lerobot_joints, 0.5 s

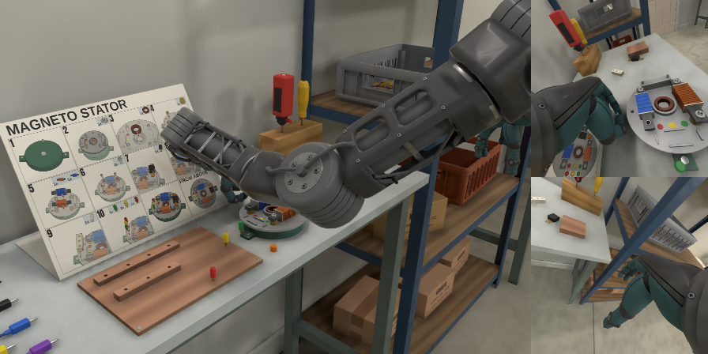R joints 82 30 -107 131 35 -89 107, 384 -30 109, 0 0 -100, 100 0 0, 86, tips 15 -4 125, 24 97 125, 6 98 125, -10 40 66. L joints 16 45 6 65 81 -85 -62, 495 510 25, -12 -19 -97, -73 68 -4, 0, tips 17 -36 106, 19 -53 107, 7 -44 71, -10 -41 62. Torso joints 407. Base. Camera -473 733 529, 88 -25 -41, -27 -96 1
{"right_j1.pos": 82.0, "right_j2.pos": 30.3, "right_j3.pos": -107.0, "right_j4.pos": 130.8, "right_j5.pos": 34.9, "right_j6.pos": -88.8, "right_j7.pos": 107.1, "right_grip.pos": 90, "right_thumb_x.pos": 15.2, "right_thumb_y.pos": -4.0, "right_thumb_z.pos": 124.5, "right_index_x.pos": 23.6, "right_index_y.pos": 97.0, "right_index_z.pos": 125.3, "right_middle_x.pos": 6.3, "right_middle_y.pos": 97.6, "right_middle_z.pos": 125.0, "right_ring_x.pos": -10.0, "right_ring_y.pos": 40.3, "right_ring_z.pos": 65.6, "left_j1.pos": 16.4, "left_j2.pos": 45.4, "left_j3.pos": 5.5, "left_j4.pos": 64.5, "left_j5.pos": 81.3, "left_j6.pos": -84.7, "left_j7.pos": -62.0, "left_grip.pos": 0, "left_thumb_x.pos": 17.5, "left_thumb_y.pos": -35.8, "left_thumb_z.pos": 105.7, "left_index_x.pos": 19.1, "left_index_y.pos": -52.7, "left_index_z.pos": 107.4, "left_middle_x.pos": 6.7, "left_middle_y.pos": -43.9, "left_middle_z.pos": 70.7, "left_ring_x.pos": -10.0, "left_ring_y.pos": -41.3, "left_ring_z.pos": 62.3, "t1.pos": 407.3, "forward.pos": 0.0, "left.pos": 0.0, "turn_left.pos": 0.0}

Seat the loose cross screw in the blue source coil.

{"right_j1.pos": 82.1, "right_j2.pos": 30.4, "right_j3.pos": -106.9, "right_j4.pos": 130.9, "right_j5.pos": 35.0, "right_j6.pos": -88.9, "right_j7.pos": 107.1, "right_grip.pos": 90, "right_thumb_x.pos": 15.2, "right_thumb_y.pos": -4.0, "right_thumb_z.pos": 124.4, "right_index_x.pos": 24.1, "right_index_y.pos": 97.2, "right_index_z.pos": 125.3, "right_middle_x.pos": 6.3, "right_middle_y.pos": 97.8, "right_middle_z.pos": 125.0, "right_ring_x.pos": -10.0, "right_ring_y.pos": 40.3, "right_ring_z.pos": 65.9, "left_j1.pos": 10.1, "left_j2.pos": 44.1, "left_j3.pos": 7.7, "left_j4.pos": 76.6, "left_j5.pos": 74.4, "left_j6.pos": -71.2, "left_j7.pos": -37.4, "left_grip.pos": 0, "left_thumb_x.pos": 17.5, "left_thumb_y.pos": -36.8, "left_thumb_z.pos": 105.3, "left_index_x.pos": 19.3, "left_index_y.pos": -51.6, "left_index_z.pos": 106.9, "left_middle_x.pos": 6.6, "left_middle_y.pos": -43.8, "left_middle_z.pos": 71.2, "left_ring_x.pos": -9.9, "left_ring_y.pos": -41.3, "left_ring_z.pos": 62.2, "t1.pos": 406.5, "forward.pos": -0.1, "left.pos": 0.0, "turn_left.pos": 0.0}
